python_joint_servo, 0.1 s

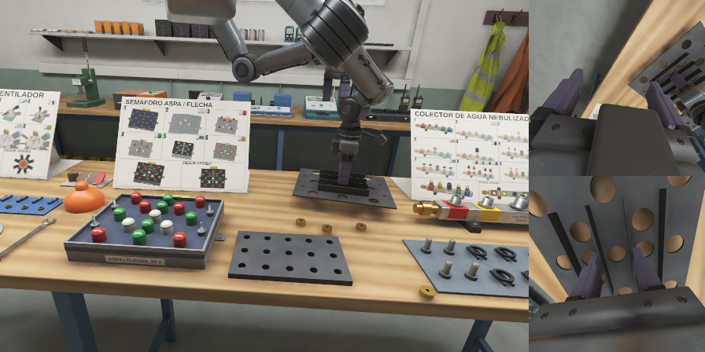R joints 32 47 -62 90 -69 -36 -33, 386 -284 72, 0 0 -100, -51 -86 0, 45. L joints 24 -11 -39 89 16 -115 25, 461 -50 271, 0 0 -100, 0 -100 0, 94. Torso joints 689. Base. Camera -104 -979 399, 30 88 -38, 95 -30 4
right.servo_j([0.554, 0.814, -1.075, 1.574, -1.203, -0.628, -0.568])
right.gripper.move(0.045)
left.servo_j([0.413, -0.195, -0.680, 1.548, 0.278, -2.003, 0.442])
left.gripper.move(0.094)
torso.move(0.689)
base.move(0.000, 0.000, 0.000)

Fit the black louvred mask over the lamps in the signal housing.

right.servo_j([0.592, 0.898, -1.069, 1.744, -1.322, -0.597, -0.417])
right.gripper.move(0.035)
left.servo_j([0.413, -0.195, -0.681, 1.549, 0.278, -2.005, 0.443])
